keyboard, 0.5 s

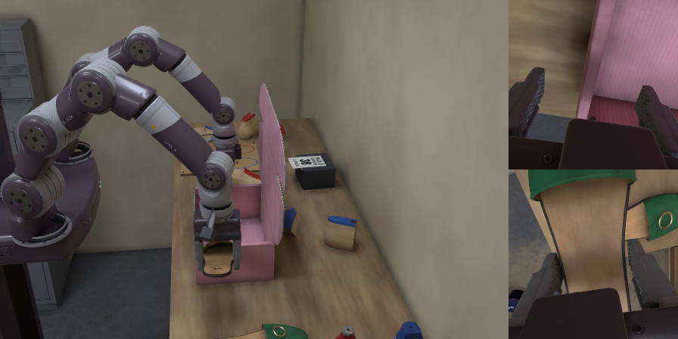R -75 751 975, 0 100 0, 100 0 4, 67. L -81 813 1441, 0 100 0, 12 0 -99, 94. Base. Camera 949, 0 47 88, 100 0 0

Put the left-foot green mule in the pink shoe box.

R> d1 r15 w53 q2 x22 L> a9 r30 w16
